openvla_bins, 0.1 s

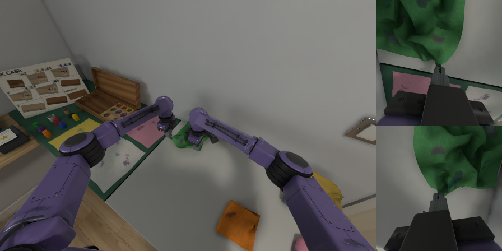R 43 112 717, 0 70 72, 48 -63 61, 2. L -108 53 775, 0 70 71, -48 63 -61, 2. Base. Head 6 46. Camera 1454, 0 -70 -72

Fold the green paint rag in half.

127 126 118 128 128 128 0 126 125 119 128 129 129 0 128 128 128 128 128
